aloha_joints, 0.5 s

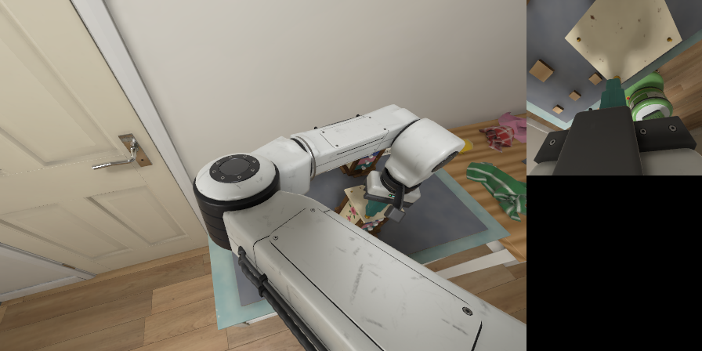R joints -34 74 100 111 -72 -86 -49, 683 -157 203, 0 0 -100, -49 -87 0, 0. Torso joints 595. Base. Camera 515 176 678, 58 -15 -80, -26 -97 0
[-0.597, 1.299, 1.748, 1.932, -1.252, -1.506, -0.855, 0.00, 0.595, 0.000, 0.000, 0.000]

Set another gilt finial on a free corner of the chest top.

[-0.411, 1.319, 1.660, 1.792, -1.256, -1.508, -0.883, 0.28, 0.597, 0.000, 0.000, 0.000]
